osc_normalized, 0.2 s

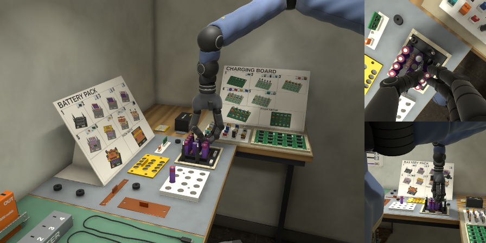R 659 -363 882, -3 -1 -100, -88 -48 2, 4, tips 0 -13 176, 15 13 178, -15 13 178. Base. Camera 459 615 1320, 27 -90 -35, -96 -30 1

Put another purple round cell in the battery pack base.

[0.000, 0.000, 0.000, 0.000, 0.000, 0.000, 1.00, 0.000, -0.049, 0.019, 0.000, 0.037, 0.013, 0.000, 0.037, 0.011, 0.000, 0.000, 0.000]
